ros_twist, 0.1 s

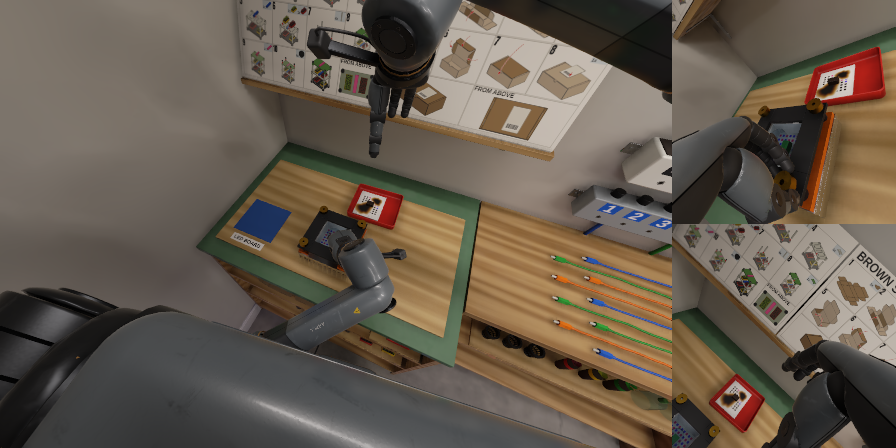R 503 48 454, 0 0 -100, 100 0 0, 96, tips 17 -13 122, 29 106 123, 6 107 125, -18 107 121. L 411 72 113, 1 -1 -100, -80 -59 0, 18, tips 16 -30 123, 25 -64 124, 6 -66 124, -14 -43 56. Base. Head 16 56. Camera 118 20 712, 54 15 -83, 28 -96 0

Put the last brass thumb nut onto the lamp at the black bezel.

right_twist: {linear: {x: 0.000, y: 0.000, z: 0.000}, angular: {x: 0.00, y: 0.00, z: 0.00}}
right_gripper: {position: 0.096}
right_thumb: {thumb_x: 0.000, thumb_y: 0.000, thumb_z: 0.000}
right_index: {index_x: 0.000, index_y: 0.000, index_z: 0.000}
right_middle: {middle_x: 0.000, middle_y: 0.000, middle_z: 0.000}
right_ring: {ring_x: 0.000, ring_y: 0.000, ring_z: 0.000}
left_twist: {linear: {x: 0.001, y: 0.006, z: -0.016}, angular: {x: 0.00, y: 0.00, z: 0.00}}
left_gripper: {position: 0.003}
left_thumb: {thumb_x: 0.000, thumb_y: 0.000, thumb_z: 0.000}
left_index: {index_x: 0.000, index_y: 0.000, index_z: 0.000}
left_middle: {middle_x: 0.000, middle_y: 0.000, middle_z: 0.000}
left_ring: {ring_x: 0.000, ring_y: 0.000, ring_z: 0.000}
cmd_vel: {linear: {x: 0.000, y: 0.000}, angular: {z: 0.00}}
head: {pan: 0.00, tilt: 0.00}
